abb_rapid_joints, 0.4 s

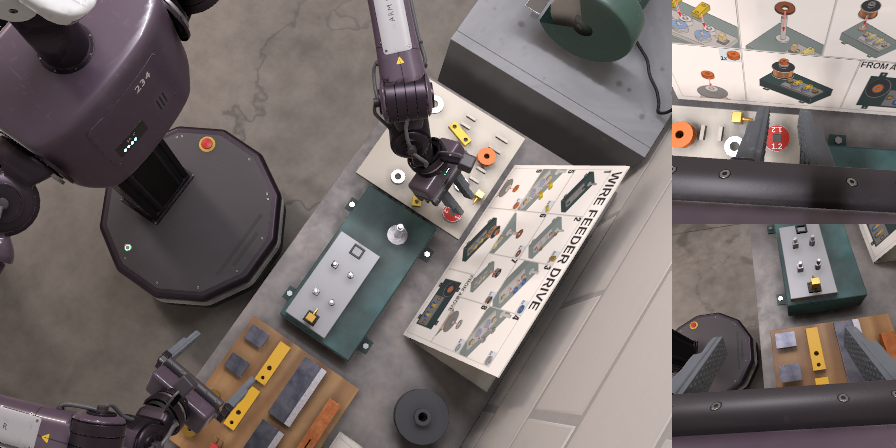R joints 57 78 -50 107 -72 35 -142, 446 -243 203, 5 72 -69, 100 -7 0, 110. L joints 109 50 -124 102 -42 -23 -44, 629 241 130, 64 0 -77, 0 -100 0, 26. Torso joints 724. Base. Camera 633 -167 1401, -13 18 -97, 82 57 0
T_ROB_R: MoveAbsJ [57.0,78.5,-50.2,106.8,-72.2,34.8,-142.1], vmax, fine, tool0;
T_ROB_R: g_MoveTo 110.0;
T_ROB_L: MoveAbsJ [108.6,50.0,-124.1,102.5,-41.9,-23.4,-43.6], vmax, fine, tool0;
T_ROB_L: g_MoveTo 26.0;
Set_torso [723.8];
Set_base [0.0,0.0,0.0];

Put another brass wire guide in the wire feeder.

T_ROB_R: MoveAbsJ [56.9,78.5,-50.2,106.8,-72.1,34.8,-142.2], vmax, fine, tool0;
T_ROB_L: MoveAbsJ [101.4,54.7,-123.4,94.2,-33.2,-19.8,-56.0], vmax, fine, tool0;
Set_base [0.0,0.1,0.0];
